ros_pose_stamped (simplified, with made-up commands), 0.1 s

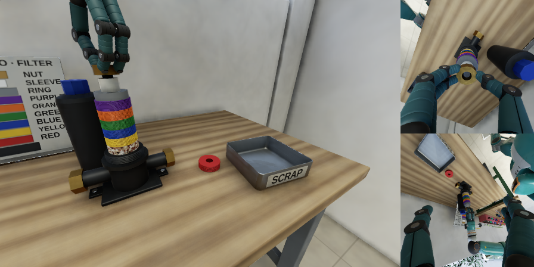R 360 -264 420, 16 55 -82, -90 43 11, 126, tips 0 -75 146, 12 74 147, -12 74 147. L 506 79 257, -1 0 -100, 71 71 0, 27, tips 0 23 144, 12 -20 146, -12 -23 146. Base. Head -12 24. Camera 198 -20 252, 89 -20 -41, -21 -98 0
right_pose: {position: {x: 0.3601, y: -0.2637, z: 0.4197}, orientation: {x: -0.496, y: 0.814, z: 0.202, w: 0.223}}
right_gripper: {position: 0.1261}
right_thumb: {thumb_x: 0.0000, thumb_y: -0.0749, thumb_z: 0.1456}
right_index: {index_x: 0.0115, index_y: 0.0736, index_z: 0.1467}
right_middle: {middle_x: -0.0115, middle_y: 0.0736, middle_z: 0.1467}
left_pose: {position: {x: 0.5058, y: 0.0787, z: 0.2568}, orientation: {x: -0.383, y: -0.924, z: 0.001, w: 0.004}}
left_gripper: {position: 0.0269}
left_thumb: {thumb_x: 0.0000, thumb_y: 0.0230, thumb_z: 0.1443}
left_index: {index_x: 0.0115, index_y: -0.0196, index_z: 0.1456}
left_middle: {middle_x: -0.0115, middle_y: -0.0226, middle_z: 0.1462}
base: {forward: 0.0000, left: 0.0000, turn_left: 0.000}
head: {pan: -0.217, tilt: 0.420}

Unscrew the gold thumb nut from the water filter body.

right_pose: {position: {x: 0.3600, y: -0.2640, z: 0.4199}, orientation: {x: -0.497, y: 0.814, z: 0.202, w: 0.224}}
left_pose: {position: {x: 0.5059, y: 0.0767, z: 0.2578}, orientation: {x: -0.164, y: -0.987, z: -0.003, w: 0.004}}
left_gripper: {position: 0.0123}
left_thumb: {thumb_x: 0.0000, thumb_y: -0.0057, thumb_z: 0.1306}
left_index: {index_x: 0.0115, index_y: 0.0030, index_z: 0.1358}
left_middle: {middle_x: -0.0115, middle_y: 0.0022, middle_z: 0.1363}
